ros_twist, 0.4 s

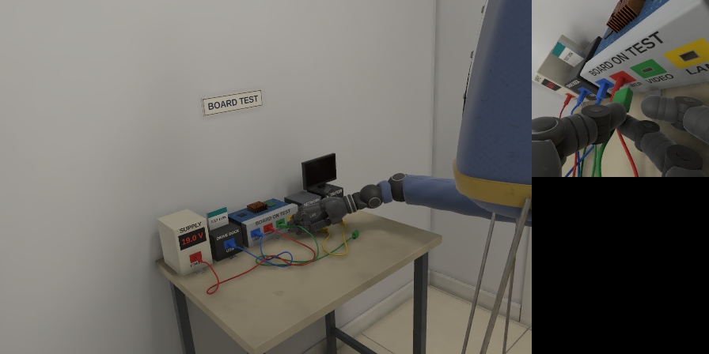R 745 -321 60, 78 56 -27, 14 -59 -80, 0, tips 0 -6 173, 15 27 160, -15 7 180. Base. Camera 53 648 585, 60 -74 -29, -79 -60 -10

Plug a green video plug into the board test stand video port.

twist: {linear: {x: 0.004, y: -0.017, z: -0.010}, angular: {x: -0.33, y: -0.07, z: -0.44}}
gripper: {position: 0.000}
thumb: {thumb_x: 0.000, thumb_y: 0.000, thumb_z: 0.000}
index: {index_x: 0.000, index_y: 0.000, index_z: 0.000}
middle: {middle_x: 0.000, middle_y: 0.000, middle_z: 0.000}
cmd_vel: {linear: {x: 0.000, y: 0.000}, angular: {z: 0.000}}
